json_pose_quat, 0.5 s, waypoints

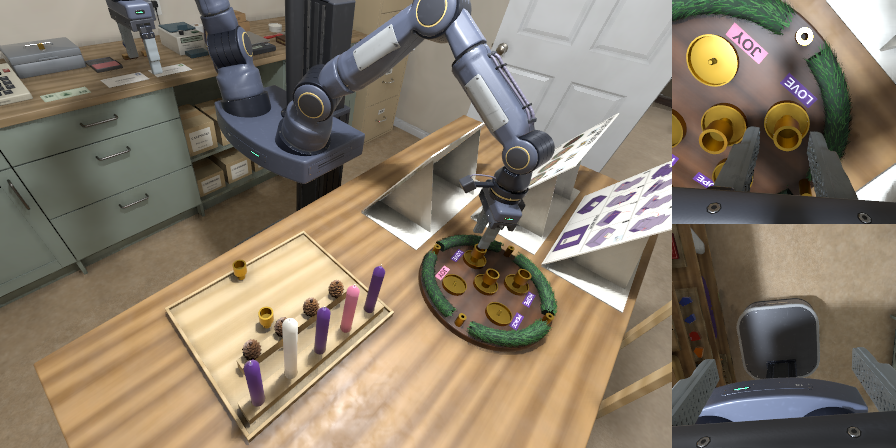R 371 -58 337, 0 0 -100, 0 -100 0, 110. L 15 709 112, 0 0 -100, -77 -64 0, 39. Base. Camera 666 812 643, -55 -46 -69, -70 71 9
{"right": {"position": [0.371, -0.058, 0.337], "rotation": [0.001, 1.000, 0.000, 0.000], "gripper": 0.110}, "left": {"position": [0.015, 0.709, 0.112], "rotation": [0.001, -0.905, 0.425, 0.002], "gripper": 0.039}, "base": [0.000, 0.000, 0.000]}

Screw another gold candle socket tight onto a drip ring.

{"right": {"position": [0.372, -0.058, 0.336], "rotation": [0.000, 1.000, 0.000, -0.001]}, "left": {"position": [0.154, 0.618, 0.116], "rotation": [0.000, -0.993, 0.121, 0.001]}}
